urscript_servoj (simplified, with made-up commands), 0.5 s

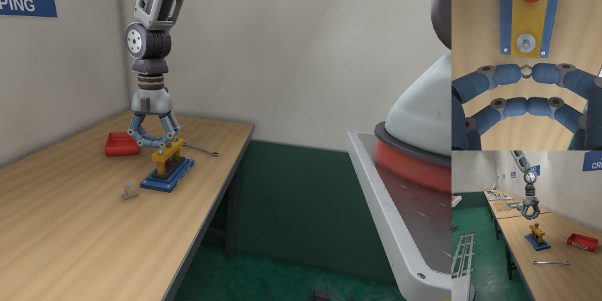R joints 22 51 100 0 29 152, 696 -213 129, 0 0 -100, -99 -11 0, 8, tips 19 -12 130, 18 12 130, -18 6 128, -18 -6 128. Torso joints 577. Base. Camera 369 401 416, 21 -89 -40, -97 -24 4
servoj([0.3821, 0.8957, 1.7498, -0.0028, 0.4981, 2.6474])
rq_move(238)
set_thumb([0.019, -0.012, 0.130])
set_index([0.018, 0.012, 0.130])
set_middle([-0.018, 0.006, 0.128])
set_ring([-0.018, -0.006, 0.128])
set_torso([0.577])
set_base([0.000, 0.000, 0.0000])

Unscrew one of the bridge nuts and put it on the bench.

servoj([0.2205, 1.0266, 1.8239, -0.0024, 0.2957, 2.8080])
rq_move(255)
set_thumb([0.019, -0.007, 0.128])
set_index([0.018, 0.005, 0.127])
set_middle([-0.018, 0.005, 0.127])
set_ring([-0.018, -0.005, 0.127])
set_base([0.000, 0.000, -0.0004])
